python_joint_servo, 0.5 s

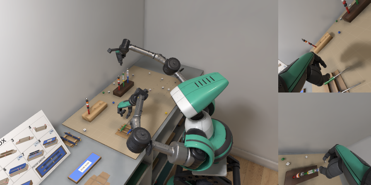R joints 148 29 -120 44 82 -92 55, 680 -401 254, 0 -11 -99, 60 -79 9, 12, tips 15 28 124, 15 66 126, 6 43 74, -10 40 66, -21 39 60. L joints 129 19 -90 101 74 -87 65, 535 -36 88, 5 18 -98, -97 24 -1, 11, tips 15 -29 124, 16 -66 125, 6 -43 74, -10 -40 66, -22 -39 59. Torso joints 125. Base. Camera 158 1044 1092, 21 -78 -58, -97 -26 1
right.servo_j([2.589, 0.499, -2.098, 0.766, 1.429, -1.598, 0.960])
right.gripper.move(0.012)
right.move_thumb(0.015, 0.028, 0.124)
right.move_index(0.015, 0.066, 0.126)
right.move_middle(0.006, 0.043, 0.074)
right.move_ring(-0.010, 0.040, 0.066)
right.move_little(-0.021, 0.039, 0.060)
left.servo_j([2.259, 0.336, -1.578, 1.767, 1.287, -1.521, 1.138])
left.gripper.move(0.011)
left.move_thumb(0.015, -0.029, 0.124)
left.move_index(0.016, -0.066, 0.125)
left.move_middle(0.006, -0.043, 0.074)
left.move_ring(-0.010, -0.040, 0.066)
left.move_little(-0.022, -0.039, 0.059)
torso.move(0.125)
base.move(0.000, 0.000, 0.000)

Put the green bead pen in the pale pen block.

right.servo_j([2.588, 0.499, -2.098, 0.765, 1.429, -1.597, 0.960])
right.move_index(0.015, 0.065, 0.126)
right.move_middle(0.006, 0.044, 0.074)
right.move_ring(-0.010, 0.041, 0.066)
left.servo_j([2.324, 0.163, -1.692, 1.751, 1.232, -1.715, 1.071])
left.move_thumb(0.015, -0.028, 0.124)
left.move_index(0.015, -0.065, 0.125)
left.move_ring(-0.010, -0.040, 0.065)
left.move_little(-0.021, -0.039, 0.059)
